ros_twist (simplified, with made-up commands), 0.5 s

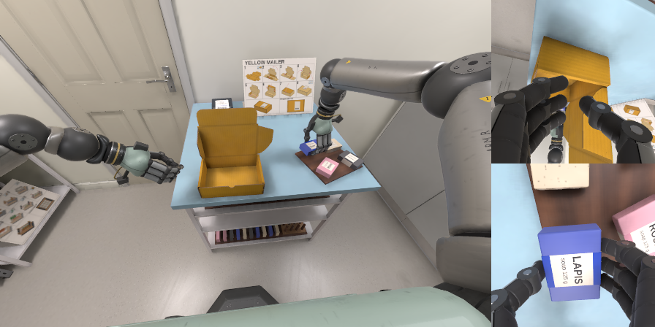R 656 -354 68, 0 0 -100, -96 -30 0, 54, tips 0 -37 145, 23 35 146, 0 35 147, -23 35 147. L 519 190 136, 24 -68 -70, 94 33 0, 13, tips 0 16 145, 23 -15 147, 0 -14 147, -23 -15 147. Base. Head -6 47. Camera 135 -8 549, 68 -7 -73, -10 -99 0

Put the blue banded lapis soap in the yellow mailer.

right_twist: {linear: {x: -0.124, y: 0.157, z: 0.067}, angular: {x: -0.01, y: -0.01, z: -0.15}}
right_gripper: {position: 0.039}
right_thumb: {thumb_x: 0.000, thumb_y: 0.000, thumb_z: 0.000}
right_index: {index_x: 0.000, index_y: 0.000, index_z: 0.000}
right_middle: {middle_x: 0.000, middle_y: 0.000, middle_z: 0.000}
right_ring: {ring_x: 0.000, ring_y: 0.000, ring_z: 0.000}
left_twist: {linear: {x: 0.000, y: 0.000, z: 0.000}, angular: {x: 0.00, y: 0.00, z: 0.00}}
left_gripper: {position: 0.013}
left_thumb: {thumb_x: 0.000, thumb_y: 0.000, thumb_z: 0.000}
left_index: {index_x: 0.000, index_y: 0.000, index_z: 0.000}
left_middle: {middle_x: 0.000, middle_y: 0.000, middle_z: 0.000}
left_ring: {ring_x: 0.000, ring_y: 0.000, ring_z: 0.000}
cmd_vel: {linear: {x: 0.000, y: 0.000}, angular: {z: 0.000}}
head: {pan: 0.00, tilt: 0.00}
